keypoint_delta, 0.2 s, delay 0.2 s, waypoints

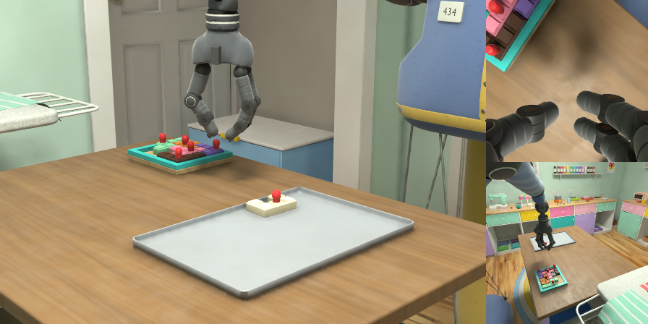R -40 299 1304, -2 100 1, 97 2 -25, 16, tips 0 -20 176, 15 19 178, -15 19 178. Camera 408, 0 27 96, 100 1 0

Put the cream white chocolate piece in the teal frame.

R524509446497501497507500497t500500500i500500500m500500500
